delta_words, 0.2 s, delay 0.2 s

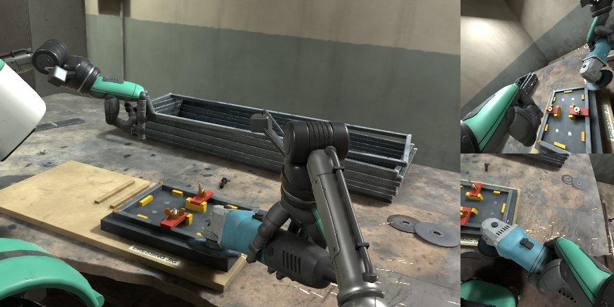R 76 373 551, -50 86 -10, 64 44 62, 26, tips 23 30 122, 18 78 124, 4 64 124, -12 64 120, -28 69 109. L -159 285 832, 34 94 5, -92 34 -18, 0, tips 21 -44 80, 18 -45 124, 6 -44 74, -10 -40 66, -23 -38 60. Base. Camera 500, 2 35 94, 100 -7 0

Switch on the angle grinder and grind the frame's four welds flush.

R up 4 tipaway 0 close 15t501534484i501472494m500491496r500500500l500500500 L left 1 up 1 tipaway 0t500500500i499498500m500500500r500500500l500500500 B500500500
